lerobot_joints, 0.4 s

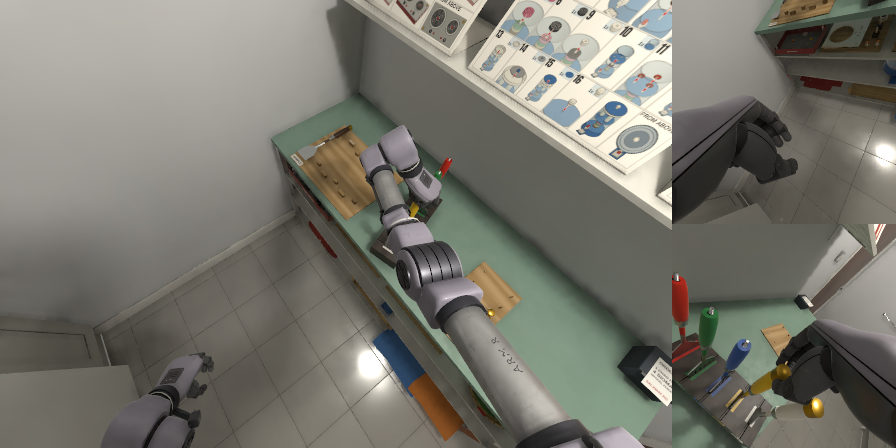R joints 53 -7 32 -34 -108 125, 600 -299 323, 0 0 -100, -54 -84 0, 18, tips 15 32 124, 22 65 125, 5 64 125, -12 43 55, -28 41 51. L joints -50 28 132 10 -55 20, 195 337 214, -21 0 -98, -98 4 21, 26, tips 15 -26 124, 22 -68 126, 5 -68 126, -11 -40 66, -27 -38 59. Torso joints 761. Base. Camera 222 -7 993, 44 -5 -90, -11 -99 0
{"right_j1.pos": 53.1, "right_j2.pos": -6.8, "right_j3.pos": 32.2, "right_j4.pos": -33.7, "right_j5.pos": -107.8, "right_j6.pos": 124.7, "right_grip.pos": 18, "right_thumb_x.pos": 14.7, "right_thumb_y.pos": 31.5, "right_thumb_z.pos": 123.7, "right_index_x.pos": 22.0, "right_index_y.pos": 64.6, "right_index_z.pos": 125.4, "right_middle_x.pos": 5.0, "right_middle_y.pos": 63.7, "right_middle_z.pos": 124.8, "right_ring_x.pos": -11.8, "right_ring_y.pos": 42.9, "right_ring_z.pos": 55.3, "right_little_x.pos": -27.8, "right_little_y.pos": 40.5, "right_little_z.pos": 50.7, "left_j1.pos": -49.9, "left_j2.pos": 28.3, "left_j3.pos": 132.0, "left_j4.pos": 10.4, "left_j5.pos": -55.3, "left_j6.pos": 19.9, "left_grip.pos": 28, "left_thumb_x.pos": 14.6, "left_thumb_y.pos": -26.2, "left_thumb_z.pos": 124.1, "left_index_x.pos": 22.3, "left_index_y.pos": -67.6, "left_index_z.pos": 125.6, "left_middle_x.pos": 5.0, "left_middle_y.pos": -67.7, "left_middle_z.pos": 125.6, "left_ring_x.pos": -11.3, "left_ring_y.pos": -39.8, "left_ring_z.pos": 65.6, "left_little_x.pos": -27.1, "left_little_y.pos": -37.8, "left_little_z.pos": 59.2, "t1.pos": 760.5, "forward.pos": 0.0, "left.pos": 0.0, "turn_left.pos": 0.0}

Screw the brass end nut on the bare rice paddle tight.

{"right_j1.pos": 51.7, "right_j2.pos": -7.1, "right_j3.pos": 34.7, "right_j4.pos": -35.1, "right_j5.pos": -107.5, "right_j6.pos": 122.0, "right_grip.pos": 20, "right_thumb_x.pos": 14.4, "right_thumb_y.pos": 30.5, "right_thumb_z.pos": 123.2, "right_index_x.pos": 22.0, "right_index_y.pos": 65.5, "right_index_z.pos": 125.4, "right_middle_x.pos": 5.0, "right_middle_y.pos": 64.7, "right_middle_z.pos": 124.8, "right_ring_x.pos": -11.6, "right_ring_y.pos": 42.1, "right_ring_z.pos": 55.8, "right_little_x.pos": -27.6, "right_little_y.pos": 40.6, "right_little_z.pos": 50.7, "left_j1.pos": -49.9, "left_j2.pos": 28.3, "left_j3.pos": 132.0, "left_j4.pos": 10.4, "left_j5.pos": -55.3, "left_j6.pos": 20.0, "left_grip.pos": 28, "left_thumb_x.pos": 14.6, "left_thumb_y.pos": -26.1, "left_thumb_z.pos": 124.1, "left_index_x.pos": 22.5, "left_index_y.pos": -67.6, "left_index_z.pos": 125.6, "left_middle_x.pos": 5.0, "left_middle_y.pos": -67.8, "left_middle_z.pos": 125.6, "left_ring_x.pos": -11.5, "left_ring_y.pos": -39.9, "left_ring_z.pos": 65.2, "left_little_x.pos": -27.4, "left_little_y.pos": -37.9, "left_little_z.pos": 58.6, "t1.pos": 760.5, "forward.pos": 0.0, "left.pos": 0.0, "turn_left.pos": 0.0}
